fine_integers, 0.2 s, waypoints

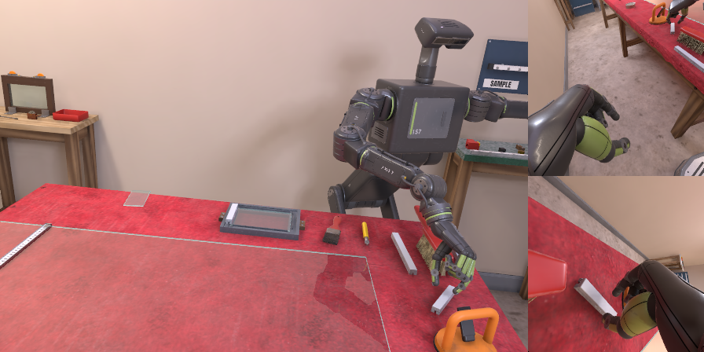R 708 -328 43, 26 -37 -89, 81 58 0, 17, tips 15 24 124, 15 69 125, 6 44 75, -10 40 66, -21 39 60. L 419 271 151, -16 -40 -90, -94 35 2, 18, tips 15 -24 125, 15 -70 125, 6 -43 75, -10 -40 66, -21 -39 60. Base. Camera 1416 -985 593, -90 27 -35, 27 96 7
70779,-32790,4324,12423,24078,-2968,1720,1541,2437,12438,1545,6926,12518,640,4388,7460,-997,4017,6591,-2115,3936,5981,41943,27127,15061,15768,-22533,3360,1786,1505,-2368,12473,1505,-6980,12541,621,-4328,7455,-996,-4026,6632,-2090,-3946,5958,0,0,0

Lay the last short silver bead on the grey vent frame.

70777,-32656,2307,12431,24064,-2951,1734,1527,2441,12440,1536,6942,12516,634,4348,7425,-1003,4037,6584,-2172,3920,5930,41951,27105,15069,15765,-22533,3358,1781,1517,-2402,12490,1522,-7019,12578,556,-4338,7413,-941,-4029,6599,-2058,-3947,5959,0,-2,-1
